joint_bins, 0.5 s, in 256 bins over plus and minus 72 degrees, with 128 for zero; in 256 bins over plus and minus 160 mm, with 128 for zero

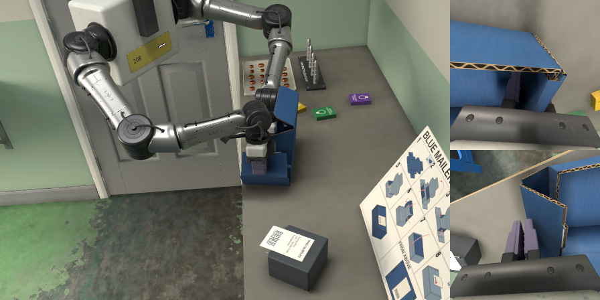R joints 65 22 -68 75 60 -97 21, 620 -146 920, 3 -8 -100, -42 90 -9, 4. L joints 81 20 -111 88 83 -75 96, 509 88 844, -7 15 -99, -42 89 16, 17. Torso joints 360. Base. Camera 1242 -996 1776, -53 61 -59, 80 59 -11

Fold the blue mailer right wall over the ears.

128 123 124 133 121 124 137 175 128 128 128 128 128 128 128 41 128 128 128 128
